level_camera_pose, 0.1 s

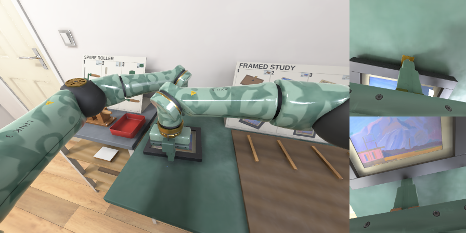R -12 341 243, 0 100 -1, 99 0 -15, 0. L 16 341 426, 0 100 2, 99 1 -16, 0. Base. Camera 368, 0 58 81, 100 0 0
R497585311500600499599500485000 L504585356500600502599501484000 B500500500

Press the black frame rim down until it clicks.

R497583310500600500599500485000 L504583357500600501599501484000
